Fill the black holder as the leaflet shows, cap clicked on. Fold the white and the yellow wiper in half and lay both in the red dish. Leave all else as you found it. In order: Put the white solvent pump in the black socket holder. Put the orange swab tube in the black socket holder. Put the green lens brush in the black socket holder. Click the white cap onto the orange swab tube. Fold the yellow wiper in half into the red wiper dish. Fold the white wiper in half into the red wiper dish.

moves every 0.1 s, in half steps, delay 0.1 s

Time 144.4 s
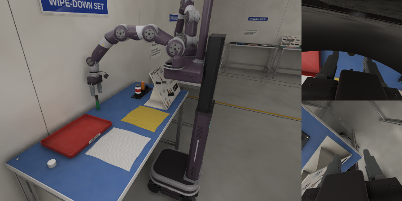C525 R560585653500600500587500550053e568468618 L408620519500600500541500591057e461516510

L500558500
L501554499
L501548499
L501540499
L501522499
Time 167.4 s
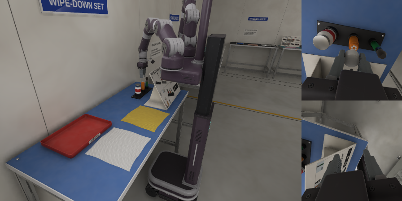C525 R567585636500600500599500510053e568466602 L485613601500600500541500591033e504507555

L503528503
L504538501
L503538503
L503530500
L501524499
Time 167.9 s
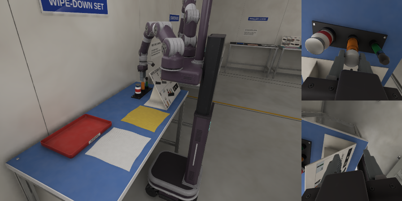C525 R567585636500600500599500510053e568466602 L485620602500600499541501591033e503513557

L503520497
L501520499
L500520497
L500518497
L501516496
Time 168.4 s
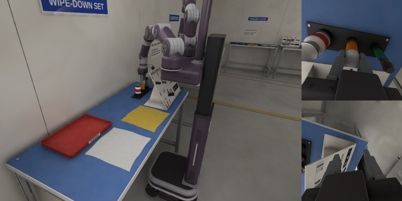C525 R567585636500600500599500510053e568466602 L485626603500600500541500591033e503518558

hold
hold
L501506496
L501496496
L501486496
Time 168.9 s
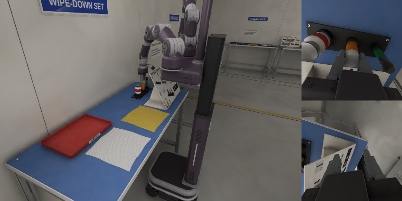C525 R567585636500600500599500510053e568466603 L486626603499600500541501591033e503518558

L500480497
L501484496
hold
hold
hold
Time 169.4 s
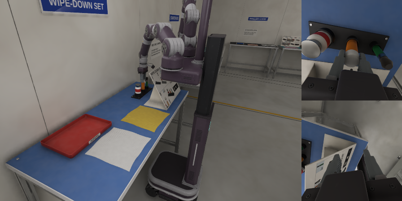C525 R567585636500600500599500510053e568466602 L486624602500600500541500591033e503516557

R497480497 L500508500
R489462494500502500500 L500516497501500499523
R456466491500506500500 L500510497
R423478487500512500500e470486490 L500500497e501504499
R406484484500514500500e483492500 L500492497e503496500
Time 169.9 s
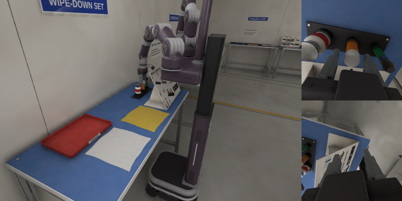C525 R560579635501600500600499507053e567463597 L486626602500600500541500591056e503518558

R399486486500514503500 L500486497
R398486484500514503500 L501470496
R401484484500514503500 L500454489500506500500
R399484483499514504500 L492450459500526500500
R399484480499514504500 L484454425499546501500
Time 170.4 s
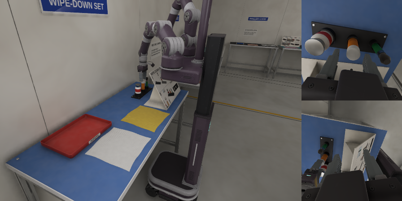C525 R534575631502600501600498493053e557462595 L485618601500600501545499589056e503512556

R402486471500516503500 L478460405499556501500
R408488460500518503500 L475464400499560501500
R423494439499518504500 L476466398497562500500
R443498419499518504500 L478466400497562500500
R464500406500516503500 L478466400497562500500
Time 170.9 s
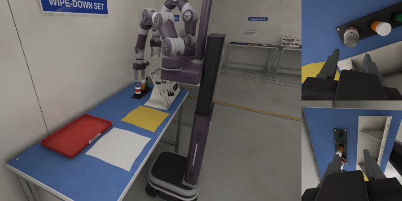C525 R510573620501600501597499478053e547463592 L479608576500600501585499553056e499494544

R480504397499516501500 L480468397497562500500
R489506394497516503500 L486472397497562503500
R490506395497514503500 L493478398497562503500
R492506397499514501500 L505484398497562500500
R493508395497514500500 L516492398497562500500
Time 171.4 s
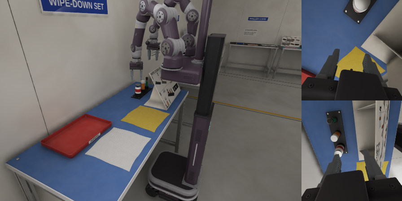C525 R506574593500600501593500464053e547461581 L476601549500600501600500498056e497481527

R493508398496514501500 L526502402497560503500
R495506408496514501500 L530510409497554503500
R498504428497512500500 L523522439497536500500
R499504449497508500500 L514532469499518499500
R500502475 L507524487
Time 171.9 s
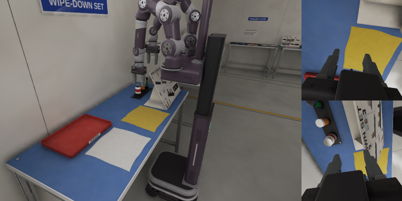C525 R505576570500600501588500453053e546461573 L483604528500600501589500454056e496478517

R499500493 L503506497499502501500
hold
L501498499
hold
hold
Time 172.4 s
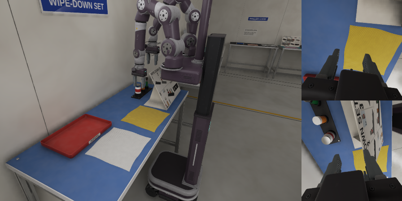C525 R505576568500600500588500452053e545462572 L483606527500600500588500453056e494480518

hold
B497507500
B492518500
B486530500
L501500487501500499500 B481541500
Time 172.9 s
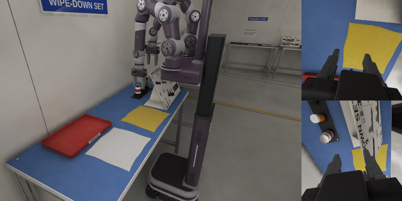C525 R505576564500600499588499452053e545462568 L483606523500600499588500453056e494480514

B478549500
L501498493 B476553500
B475555500
B476553500
B479547500
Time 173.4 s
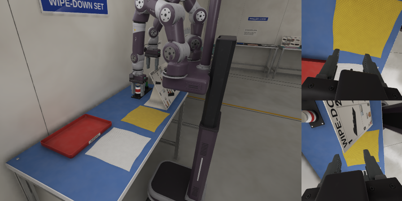C525 R505576531500600500588500452053e545462539 L483606491500600500588500453056e494480485

B482540500
B487530500
B492518500
hold
hold
